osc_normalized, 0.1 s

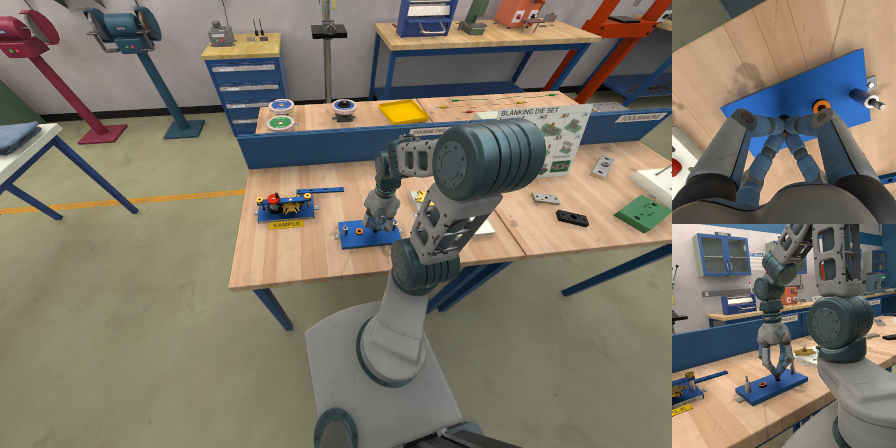R 425 -111 55, 0 0 -100, 97 25 0, 7, tips 0 -12 154, 14 0 155, 0 14 154, -12 0 155. Base. Camera 11 144 683, 58 -15 -80, -25 -97 0

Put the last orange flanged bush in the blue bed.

[0.000, 0.000, -0.006, 0.000, 0.000, 0.000, 1.00, 0.000, 0.000, 0.000, 0.000, 0.000, 0.000, 0.000, 0.000, 0.000, 0.000, 0.000, 0.000, 0.000, 0.000, 0.000]
